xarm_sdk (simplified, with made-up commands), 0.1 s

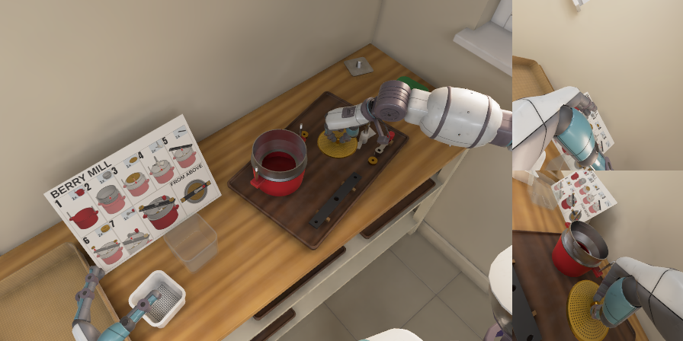R 768 -104 133, 18 -12 -98, 57 82 0, 0, tips 21 43 153, 24 70 155, 9 54 83. L 419 559 344, 76 -65 8, -65 -75 12, 119, tips 21 13 152, 30 -130 154, 6 -130 154. Base. Camera 65 381 1146, 54 -17 -82, -32 -95 -2
right.set_servo_cartesian([768.3, -104.2, 132.9, 179.8, 12.6, 145.4])
right.set_gripper_position(0)
right.move_thumb(21.1, 43.4, 152.6)
right.move_index(24.4, 70.1, 154.7)
right.move_middle(8.6, 54.3, 83.0)
left.set_servo_cartesian([418.6, 559.0, 344.2, 56.8, -81.9, 82.6])
left.set_gripper_position(850)
left.move_thumb(21.3, 13.5, 151.9)
left.move_index(29.9, -129.6, 153.6)
left.move_middle(5.8, -130.1, 154.5)
base.move(0.0, 0.0, 0.0)

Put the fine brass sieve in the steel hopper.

right.set_servo_cartesian([769.0, -95.8, 185.7, 180.0, 12.4, 145.4])
right.move_thumb(22.3, 55.3, 149.1)
right.move_index(26.3, 58.0, 150.5)
right.move_middle(8.6, 54.2, 79.6)
left.set_servo_cartesian([418.6, 559.1, 344.3, 57.0, -81.9, 82.3])
base.move(0.1, -0.1, 0.0)
